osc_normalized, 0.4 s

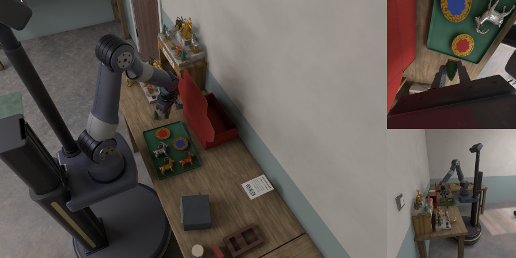R 394 163 113, -9 8 -99, -83 -56 3, 29. Base. Camera 122 -691 1147, 27 55 -79, 91 -42 2

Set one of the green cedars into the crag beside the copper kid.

[0.024, 0.676, -0.078, 0.032, 0.033, -0.045, 1.00, 0.000, 0.000, 0.000]
